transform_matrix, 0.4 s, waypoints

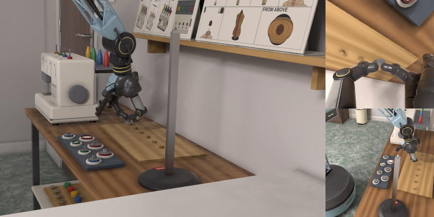R 858 135 68, 19 25 -95, -58 81 10, 5, tips 0 -15 158, 30 116 164, 0 13 161, -30 117 164. Camera 507 -1286 418, 31 93 -21, 95 -31 4
matrix: -0.794 -0.576 0.194 0.858 -0.528 0.812 0.249 0.135 -0.301 0.096 -0.949 0.068; gripper: 0.005; thumb: 0.000 -0.015 0.158; index: 0.030 0.116 0.164; middle: 0.000 0.013 0.161; ring: -0.030 0.117 0.164

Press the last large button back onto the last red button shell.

matrix: -0.627 -0.770 0.113 0.748 -0.715 0.628 0.307 0.101 -0.308 0.111 -0.945 0.067; gripper: 0.000; thumb: 0.000 -0.014 0.157; middle: 0.000 0.011 0.159; ring: -0.030 0.120 0.161
